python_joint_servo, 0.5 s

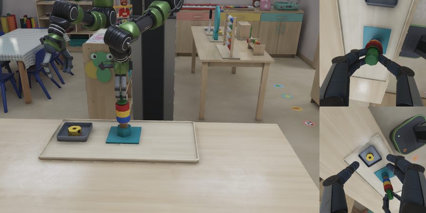R joints 14 -2 112 -11 -71 -164, 493 -340 253, 0 0 -100, -87 49 1, 63, tips 0 -41 146, 12 39 147, -12 39 146. L joints -30 40 40 19 -109 33, 551 -84 184, 9 -1 -100, -100 -2 -9, 20, tips 0 19 143, 12 -19 146, -12 -18 146. Torso joints 812. Base. Camera 1701 101 671, -91 -3 -42, -4 100 1
right.servo_j([0.237, -0.034, 1.948, -0.185, -1.243, -2.865])
right.gripper.move(0.063)
right.move_thumb(0.000, -0.041, 0.146)
right.move_index(0.012, 0.039, 0.147)
right.move_middle(-0.012, 0.039, 0.146)
left.servo_j([-0.526, 0.700, 0.691, 0.329, -1.908, 0.573])
left.gripper.move(0.020)
left.move_thumb(0.000, 0.019, 0.143)
left.move_index(0.012, -0.019, 0.146)
left.move_middle(-0.012, -0.018, 0.146)
torso.move(0.812)
base.move(0.000, 0.000, 0.000)

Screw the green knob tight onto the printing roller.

right.servo_j([0.237, -0.035, 1.951, -0.185, -1.244, -2.865])
right.move_thumb(0.000, -0.040, 0.146)
right.move_index(0.012, 0.040, 0.147)
right.move_middle(-0.012, 0.040, 0.147)
left.servo_j([-0.642, 0.683, 0.719, -0.421, -1.873, -0.738])
left.gripper.move(0.006)
left.move_thumb(0.000, -0.009, 0.129)
left.move_index(0.012, 0.007, 0.134)
left.move_middle(-0.012, 0.006, 0.135)
